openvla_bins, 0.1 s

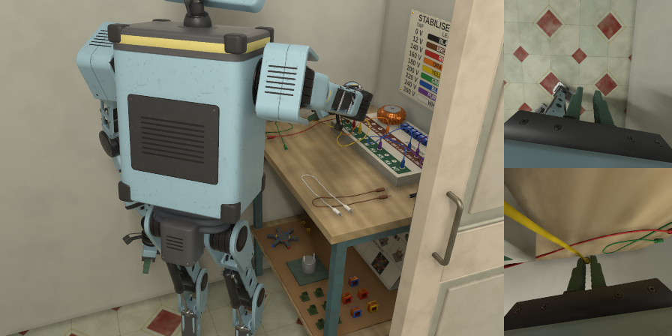R 243 -202 1904, -48 24 84, -77 35 -54, 10. L -390 367 1743, -23 87 44, -14 -48 87, 20. Base. Camera 1682, -2 -86 -52

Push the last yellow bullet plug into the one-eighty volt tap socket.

133 118 114 120 126 119 1 128 128 128 128 128 128 47 128 128 128
